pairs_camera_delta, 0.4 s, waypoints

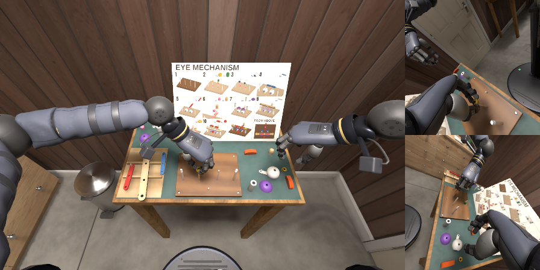R 248 62 507, 0 62 79, -87 -40 31, 29, tips 15 25 125, 23 68 126, 6 69 126, -10 41 66, -22 39 59. L -13 102 566, 0 62 79, -94 -28 22, 8, tips 15 -34 124, 24 -57 126, 6 -57 126, -10 -42 56, -22 -42 51. Base. Head 0 52. Camera 1472, 0 -61 -79

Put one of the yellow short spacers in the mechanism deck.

R: position x=+0 y=+0 z=+0 grip=-1 thumb thumb_x=+0 thumb_y=+0 thumb_z=+0 index index_x=+0 index_y=+0 index_z=+0 middle middle_x=+0 middle_y=+0 middle_z=+0 ring ring_x=+0 ring_y=+0 ring_z=+0 little little_x=+0 little_y=+1 little_z=+0 | L: position x=+1 y=+3 z=+5 grip=-8 thumb thumb_x=+2 thumb_y=-12 thumb_z=-4 index index_x=-2 index_y=+6 index_z=-2 middle middle_x=+0 middle_y=+6 middle_z=-2 ring ring_x=+0 ring_y=+1 ring_z=+1 little little_x=+0 little_y=+0 little_z=+0 | base forward=+0 left=+0 turn_left=+0.0 | head pan=-0.1 tilt=-0.1
